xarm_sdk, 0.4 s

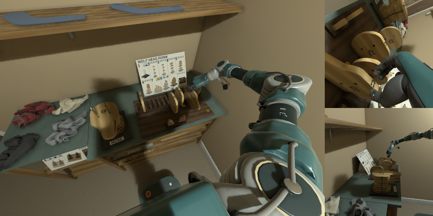R 578 -437 177, 40 1 -92, -1 100 0, 28, tips 15 26 124, 24 68 126, 6 68 125, -10 41 66, -21 39 59. Base. Head -20 53. Camera 123 -32 719, 56 -20 -80, -34 -94 0
arm.set_servo_cartesian([577.9, -437.3, 177.0, 179.7, 23.8, -179.6])
arm.set_gripper_position(244)
arm.move_thumb(14.6, 25.7, 124.1)
arm.move_index(23.7, 68.0, 125.5)
arm.move_middle(6.5, 68.5, 125.2)
arm.move_ring(-9.7, 40.5, 66.1)
arm.move_little(-21.3, 38.8, 59.5)
base.move(0.0, 0.0, 0.0)
head.move(-20.1, 53.3)

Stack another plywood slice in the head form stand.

arm.set_servo_cartesian([577.5, -437.8, 153.0, 179.7, 23.7, -179.6])
arm.set_gripper_position(174)
arm.move_thumb(14.6, 29.7, 124.1)
arm.move_index(23.7, 62.0, 125.5)
arm.move_middle(6.5, 63.5, 125.2)
arm.move_ring(-9.7, 40.7, 66.1)
arm.move_little(-21.2, 39.1, 59.2)
head.move(-20.0, 53.2)
